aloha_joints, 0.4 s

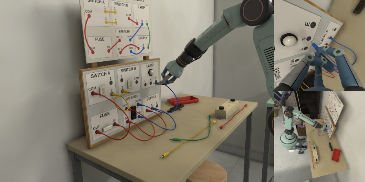R joints 22 0 105 55 32 124, 565 -113 215, 71 12 -69, -70 12 -70, 12, tips 0 28 102, 7 -1 141, -7 0 141. Torso joints 92. Base. Camera -84 804 425, 65 -73 -21, -75 -66 -6
[0.385, -0.001, 1.840, 0.962, 0.553, 2.160, 0.09, 0.000, 0.028, 0.102, 0.007, -0.001, 0.141, -0.007, 0.000, 0.141, 0.092, 0.000, 0.000, 0.000]

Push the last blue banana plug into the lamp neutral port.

[0.387, 0.013, 1.841, 1.031, 0.543, 2.084, 0.08, 0.000, 0.028, 0.101, -0.006, -0.003, 0.133, 0.006, -0.002, 0.134, 0.092, 0.000, 0.000, 0.000]
